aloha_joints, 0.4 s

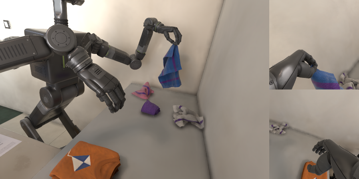R joints 86 64 -66 118 -103 72 -122, 469 -209 1070, -1 31 -95, 100 5 0, 50, tips 15 14 124, 21 79 125, 4 79 125, -12 79 122, -28 81 110. L joints 58 44 4 108 55 -88 6, 528 356 1230, 56 -12 -82, -80 17 -57, 0, tips 15 -48 121, 21 -56 125, 4 -59 125, -13 -53 122, -28 -56 109. Torso joints 289. Base. Camera 715 -563 1304, -38 83 -40, 89 45 9
[1.011, 0.770, 0.065, 1.891, 0.953, -1.530, 0.107, 0.00, 0.015, -0.048, 0.121, 0.021, -0.056, 0.125, 0.004, -0.059, 0.125, -0.013, -0.053, 0.122, -0.028, -0.056, 0.109, 1.499, 1.119, -1.147, 2.056, -1.804, 1.248, -2.137, 0.52, 0.015, 0.014, 0.124, 0.021, 0.079, 0.125, 0.004, 0.079, 0.125, -0.012, 0.079, 0.122, -0.028, 0.081, 0.110, 0.289, 0.000, 0.000, 0.000]

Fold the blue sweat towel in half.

[1.046, 0.722, -0.007, 1.950, 0.915, -1.549, 0.178, 0.00, 0.017, -0.060, 0.115, 0.020, -0.046, 0.121, 0.004, -0.053, 0.123, -0.013, -0.053, 0.122, -0.028, -0.055, 0.109, 1.426, 1.165, -1.105, 2.069, -1.740, 1.088, -2.056, 0.52, 0.015, 0.014, 0.125, 0.021, 0.079, 0.125, 0.004, 0.079, 0.125, -0.012, 0.079, 0.122, -0.028, 0.082, 0.110, 0.289, 0.000, 0.000, 0.000]
